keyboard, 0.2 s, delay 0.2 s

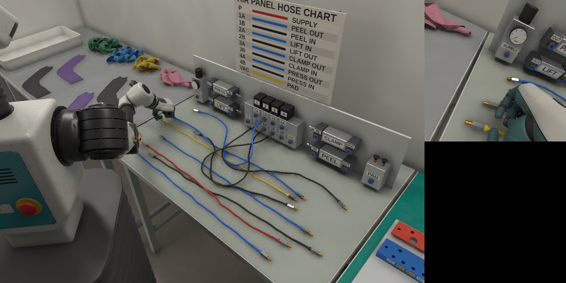R -273 829 1210, -13 98 17, 82 1 57, 7, tips 18 32 107, 18 63 108, 7 43 75, -10 40 66, -22 39 59. Base. Camera 854, -5 63 78, 100 7 0

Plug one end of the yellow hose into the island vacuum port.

> f14
